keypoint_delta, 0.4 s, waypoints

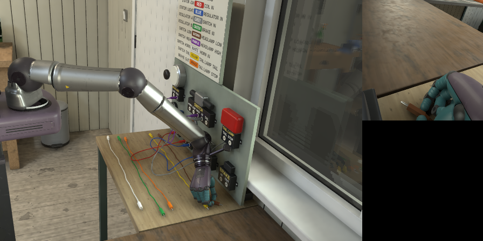R 168 744 1019, 39 90 -21, -37 -5 -93, 2, tips 18 33 105, 19 55 107, 7 44 72, -9 40 64, -21 40 57. Base. Camera 742, 3 39 92, 100 -7 0

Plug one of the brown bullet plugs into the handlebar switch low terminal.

R499488500499499495502499504t500504499i500496498m500500495r499500495l500501497 B500500500
